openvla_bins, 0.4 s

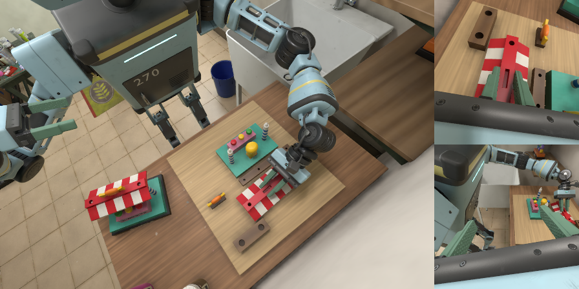R -351 -73 462, 80 -35 49, 60 53 -60, 110. L 154 136 615, -51 74 44, -61 -67 43, 24. Base. Camera 682, -13 -44 -89

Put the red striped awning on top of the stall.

128 128 128 128 128 128 255 118 95 79 128 129 129 42 128 128 128
